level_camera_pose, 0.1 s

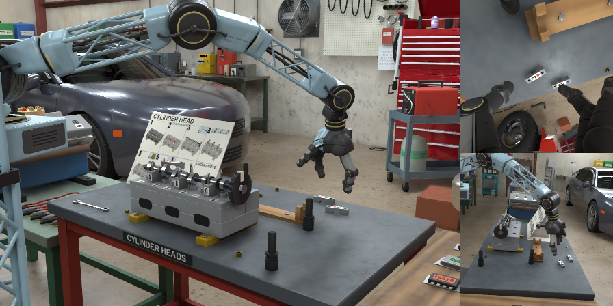R 320 399 1462, 8 96 26, -54 -18 82, 88, tips 0 -57 176, 30 125 157, 0 54 178, -30 125 157. Camera 524, 0 21 98, 100 0 0
R580600615508596526446482582088t500500500i500500500m500500500r500500500

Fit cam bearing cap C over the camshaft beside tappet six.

R583607620510597522424494564088t500499500
